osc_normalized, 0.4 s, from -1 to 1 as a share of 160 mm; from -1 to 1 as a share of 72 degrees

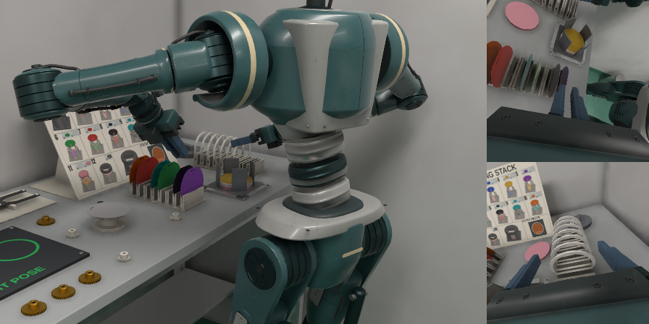R 499 -225 105, 87 33 -36, 35 -94 0, 110. L 347 111 151, 0 -63 -78, -90 -33 27, 12. Base. Camera -782 848 533, 74 -61 -29, -63 -77 4

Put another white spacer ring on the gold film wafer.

[-0.001, -0.003, -0.252, 0.055, -0.147, -0.004, -1.00, -0.085, 0.066, -0.112, 0.060, -0.163, -0.001, 0.78, 0.000, 0.000, 0.000]
